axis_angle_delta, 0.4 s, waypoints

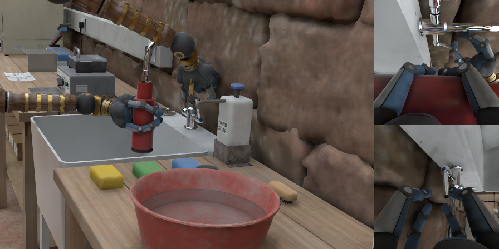R 996 85 1003, 56 48 -67, -30 88 37, 41, tips 0 -30 179, 30 6 179, 0 31 179, -31 0 179. L 839 115 918, 76 -64 -5, 49 52 70, 17, tips 0 18 171, 19 1 171, -1 -18 171, -16 0 171. Camera 116 -1609 1387, 42 87 -25, 91 -42 7

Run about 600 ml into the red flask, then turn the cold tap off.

right position: -3.8 -1.3 -1.8; rotation: -0.91 -0.37 0.16 0.7; gripper: 4.2; thumb: 0.0 0.0 0.0; index: -0.8 -1.9 -0.5; middle: 0.0 0.0 0.0; ring: 0.1 0.0 0.0
left position: 0.0 -0.3 0.1; rotation: 0.66 0.75 0.00 0.9; gripper: 0.1; thumb: -0.2 -1.2 -0.6; index: -1.3 -1.2 -0.6; middle: 1.7 1.4 -0.8; ring: 1.1 1.3 -0.6
